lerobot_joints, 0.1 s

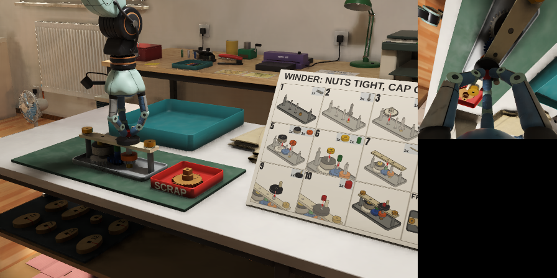R joints 4 32 101 1 39 -4, 491 -37 110, 0 0 -100, 100 -2 0, 9, tips 0 -13 146, 10 6 146, -11 6 146. Torso joints 276. Base. Camera -369 -826 460, 80 52 -31, 54 -84 -1
{"j1.pos": 4.2, "j2.pos": 32.0, "j3.pos": 100.9, "j4.pos": 1.0, "j5.pos": 39.1, "j6.pos": -3.9, "grip.pos": 6, "thumb_x.pos": 0.0, "thumb_y.pos": -12.7, "thumb_z.pos": 145.7, "index_x.pos": 10.3, "index_y.pos": 5.9, "index_z.pos": 145.9, "middle_x.pos": -11.4, "middle_y.pos": 6.0, "middle_z.pos": 145.9, "t1.pos": 276.3, "forward.pos": 0.0, "left.pos": 0.0, "turn_left.pos": 0.0}

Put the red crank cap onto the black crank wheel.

{"j1.pos": 4.2, "j2.pos": 32.6, "j3.pos": 101.0, "j4.pos": 1.0, "j5.pos": 38.4, "j6.pos": -3.9, "grip.pos": 5, "thumb_x.pos": 0.0, "thumb_y.pos": 5.8, "thumb_z.pos": 135.2, "index_x.pos": -13.3, "index_y.pos": -6.4, "index_z.pos": 129.0, "middle_x.pos": 12.0, "middle_y.pos": -8.5, "middle_z.pos": 128.9, "t1.pos": 276.3, "forward.pos": 0.0, "left.pos": 0.0, "turn_left.pos": 0.0}
